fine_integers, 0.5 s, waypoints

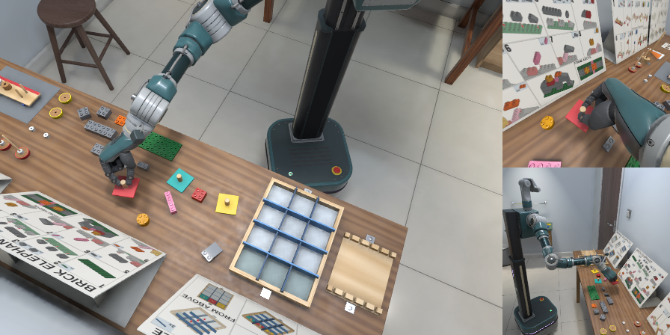R 407 -685 80, 49 1 -87, 3 -100 1, 3, tips 15 33 124, 16 57 125, 7 45 63, -10 42 56, -22 42 51. Base. Camera 816 -410 901, -46 7 -89, 9 100 3
40663,-68504,7966,-30369,-444,-7947,312,1521,3288,12447,1590,5698,12548,661,4501,6282,-1042,4196,5612,-2178,4186,5082,0,0,0

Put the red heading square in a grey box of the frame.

52223,-51709,8374,-27701,-8558,-7226,3,1608,4143,12188,1717,4783,12245,658,4497,6264,-1065,4217,5602,-2098,4105,5133,1,4,0
